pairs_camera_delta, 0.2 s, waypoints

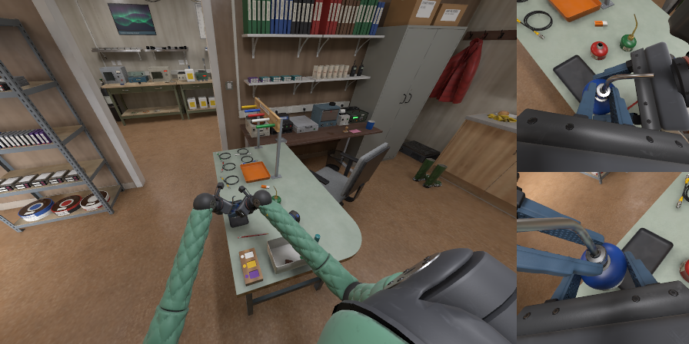R -126 200 912, -69 36 63, 38 -56 74, 69. L -131 167 881, 40 19 90, 83 34 -44, 23. Camera 858, 0 -80 -60

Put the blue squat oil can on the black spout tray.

R: position x=+0 y=+0 z=+0 grip=-10 | L: position x=+1 y=+4 z=+3 grip=-10
